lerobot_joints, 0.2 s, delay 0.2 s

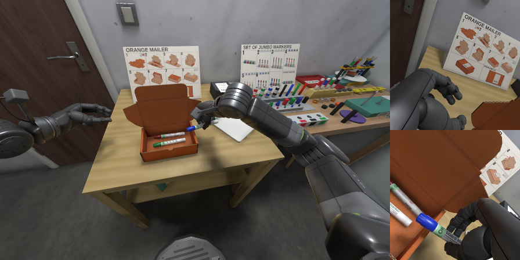R joints 73 42 -51 118 47 -89 46, 533 -144 902, 11 1 -99, 97 23 11, 12, tips 15 33 125, 24 60 125, 7 59 126, -11 43 56, -22 42 51. L joints 62 66 -48 111 72 -34 80, 578 207 957, 24 -85 -47, -96 -28 0, 25, tips 14 -27 124, 24 -67 126, 6 -67 125, -10 -41 66, -21 -39 60. Torso joints 184. Base. Head -12 36. Camera 159 -18 1267, 68 -17 -71, -21 -98 3
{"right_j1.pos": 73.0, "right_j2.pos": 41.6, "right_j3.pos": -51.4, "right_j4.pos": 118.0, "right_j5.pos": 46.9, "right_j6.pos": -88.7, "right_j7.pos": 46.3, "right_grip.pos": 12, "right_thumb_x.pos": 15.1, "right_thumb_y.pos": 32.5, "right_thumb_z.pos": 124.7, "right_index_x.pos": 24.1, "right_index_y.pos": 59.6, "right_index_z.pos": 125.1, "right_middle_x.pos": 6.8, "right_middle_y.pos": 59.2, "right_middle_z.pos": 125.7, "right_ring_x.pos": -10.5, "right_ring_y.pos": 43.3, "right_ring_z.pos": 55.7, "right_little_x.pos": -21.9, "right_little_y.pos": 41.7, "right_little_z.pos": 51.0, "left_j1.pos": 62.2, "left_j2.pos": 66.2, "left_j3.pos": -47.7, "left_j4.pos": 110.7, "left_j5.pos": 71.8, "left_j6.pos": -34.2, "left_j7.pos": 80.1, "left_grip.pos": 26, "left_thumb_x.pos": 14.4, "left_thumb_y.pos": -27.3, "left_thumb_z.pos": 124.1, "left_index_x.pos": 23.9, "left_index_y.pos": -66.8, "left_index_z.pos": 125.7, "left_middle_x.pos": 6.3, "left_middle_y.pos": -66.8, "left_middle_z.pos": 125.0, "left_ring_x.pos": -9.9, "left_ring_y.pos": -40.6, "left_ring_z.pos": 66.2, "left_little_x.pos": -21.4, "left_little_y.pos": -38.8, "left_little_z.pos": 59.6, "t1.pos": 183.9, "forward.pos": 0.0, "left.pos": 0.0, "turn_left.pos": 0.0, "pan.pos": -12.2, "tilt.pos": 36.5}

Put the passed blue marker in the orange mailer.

{"right_j1.pos": 77.8, "right_j2.pos": 18.6, "right_j3.pos": -62.7, "right_j4.pos": 114.5, "right_j5.pos": 29.4, "right_j6.pos": -105.4, "right_j7.pos": 68.4, "right_grip.pos": 0, "right_thumb_x.pos": 16.9, "right_thumb_y.pos": 50.3, "right_thumb_z.pos": 118.7, "right_index_x.pos": 22.8, "right_index_y.pos": 52.5, "right_index_z.pos": 122.9, "right_middle_x.pos": 6.2, "right_middle_y.pos": 50.3, "right_middle_z.pos": 122.0, "right_ring_x.pos": -10.8, "right_ring_y.pos": 43.7, "right_ring_z.pos": 55.4, "right_little_x.pos": -21.5, "right_little_y.pos": 41.6, "right_little_z.pos": 51.0, "left_j1.pos": 62.2, "left_j2.pos": 66.2, "left_j3.pos": -47.7, "left_j4.pos": 110.8, "left_j5.pos": 71.8, "left_j6.pos": -34.2, "left_j7.pos": 80.2, "left_grip.pos": 25, "left_thumb_x.pos": 14.5, "left_thumb_y.pos": -26.6, "left_thumb_z.pos": 124.1, "left_index_x.pos": 23.8, "left_index_y.pos": -66.6, "left_index_z.pos": 125.6, "left_middle_x.pos": 6.2, "left_middle_y.pos": -66.2, "left_middle_z.pos": 125.2, "left_ring_x.pos": -10.0, "left_ring_y.pos": -40.5, "left_ring_z.pos": 65.5, "left_little_x.pos": -20.8, "left_little_y.pos": -38.9, "left_little_z.pos": 59.1, "t1.pos": 184.0, "forward.pos": 0.0, "left.pos": 0.0, "turn_left.pos": 0.0, "pan.pos": -12.1, "tilt.pos": 36.5}
